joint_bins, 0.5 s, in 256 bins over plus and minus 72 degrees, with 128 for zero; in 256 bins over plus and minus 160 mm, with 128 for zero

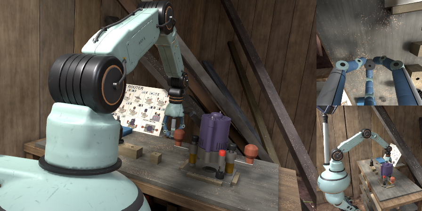R joints 14 47 78 2 47 -140, 568 -144 93, 1 -1 -100, -57 82 -1, 21, tips 0 -17 147, 17 9 146, -17 10 146. Torso joints 277. Base. Camera -511 -214 422, 97 13 -18, 15 -98 9

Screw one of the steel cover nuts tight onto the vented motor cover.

139 110 133 129 142 116 11 128 128 128 128 128 128 128 128 128 128 128 128 128
